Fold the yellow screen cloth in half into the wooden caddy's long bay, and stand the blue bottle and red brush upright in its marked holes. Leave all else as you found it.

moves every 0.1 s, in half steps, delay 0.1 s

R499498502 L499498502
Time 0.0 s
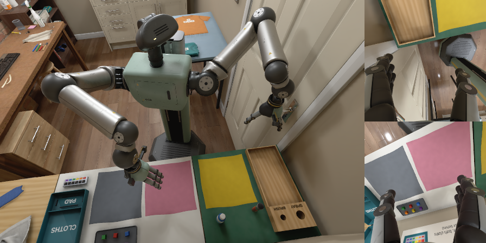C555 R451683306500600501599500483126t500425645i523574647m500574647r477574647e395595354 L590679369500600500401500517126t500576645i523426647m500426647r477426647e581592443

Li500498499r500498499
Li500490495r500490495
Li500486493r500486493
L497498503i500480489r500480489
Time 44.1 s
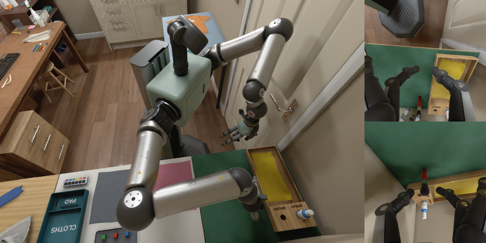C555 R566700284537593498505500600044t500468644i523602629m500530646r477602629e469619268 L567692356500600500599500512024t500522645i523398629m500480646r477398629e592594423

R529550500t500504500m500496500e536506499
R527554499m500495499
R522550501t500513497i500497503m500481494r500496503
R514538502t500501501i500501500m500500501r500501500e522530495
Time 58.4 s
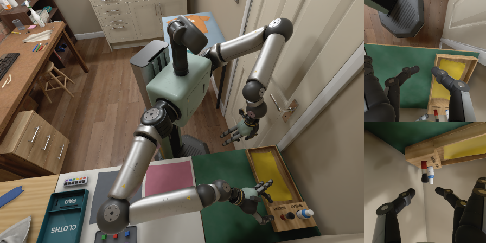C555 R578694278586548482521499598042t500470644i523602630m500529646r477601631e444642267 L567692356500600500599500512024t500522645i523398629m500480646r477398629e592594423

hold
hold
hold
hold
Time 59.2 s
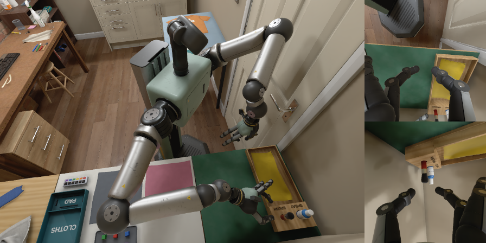C555 R578694278586548482521499598042t500470644i523602630m500529646r477601631e444642267 L567692356500600500599500512024t500522645i523398629m500480646r477398629e592594423

hold
hold
hold
hold
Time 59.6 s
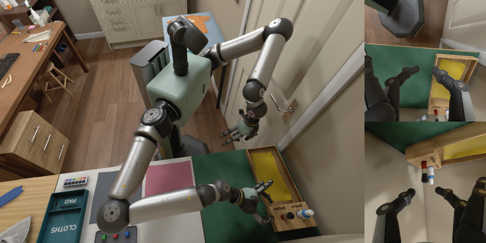C555 R578694278586548482521499598042t500470644i523602630m500529646r477601631e444642267 L567692356500600500599500512024t500522645i523398629m500480646r477398629e592594423

done
